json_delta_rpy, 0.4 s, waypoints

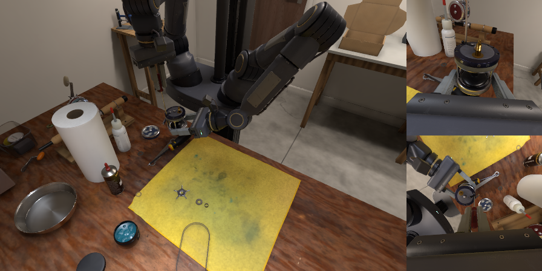R 445 72 242, -2 7 -100, 92 -39 -4, 11. L 412 99 72, 30 -89 -34, -95 -32 0, 69. Base. Camera 863 514 594, -60 -41 -69, -56 83 0

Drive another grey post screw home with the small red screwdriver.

{"right": {"position": {"x": 0.8, "y": -0.8, "z": 4.4}, "rotation": {"roll": -1.1, "pitch": 1.6, "yaw": -29.3}, "grip": 0.00}, "left": {"position": {"x": 0.2, "y": -0.2, "z": 1.6}, "rotation": {"roll": -0.6, "pitch": -0.4, "yaw": -0.1}, "grip": 0.54}, "base": {"forward": -0.2, "left": -0.5, "turn_left": 0.0}}
